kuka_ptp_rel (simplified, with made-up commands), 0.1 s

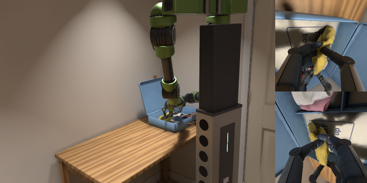R joints 20 -6 81 78 -34 101, 547 -266 102, 46 25 -85, -86 -11 -50, 0, tips 0 -2 140, 12 1 142, -12 11 146. L joints -54 19 50 -81 -55 -67, 528 -154 102, 52 -7 -85, 84 20 50, 0, tips 0 7 141, 12 -8 144, -12 -10 145. Torso joints 818. Base. Camera -940 1065 782, 81 -53 -24, -56 -83 -5

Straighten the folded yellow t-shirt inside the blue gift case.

R: PTP_REL {A1 0.33, A2 0.03, A3 -0.68, A4 0.00, A5 -0.35, A6 -0.12}
R: GRIP(0.3)
L: PTP_REL {A1 -0.38, A2 0.30, A3 -1.54, A4 -0.75, A5 -0.15, A6 1.56}
